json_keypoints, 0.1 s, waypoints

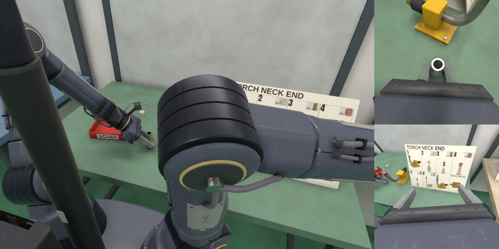R 281 -447 307, 81 21 -54, 25 -97 0, 110. L 452 86 28, 27 -62 -73, -92 -40 0, 28. Base. Camera -227 -261 662, 78 23 -59, 29 -96 1
{"right": {"points": [183.8, -471.6, 372.6, 265.4, -383.7, 307.5, 297.5, -509.7, 307.5]}, "left": {"points": [419.4, 160.6, 115.7, 430.0, 76.0, 27.8, 474.4, 95.5, 27.8]}, "base": [0.0, 0.0, 0.000]}

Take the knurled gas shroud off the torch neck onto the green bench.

{"right": {"points": [190.4, -468.3, 370.1, 277.0, -399.9, 305.0, 299.2, -487.1, 305.1]}, "left": {"points": [419.5, 160.7, 116.3, 421.7, 72.6, 28.3, 482.6, 99.2, 28.3]}, "base": [0.2, -0.3, 0.000]}
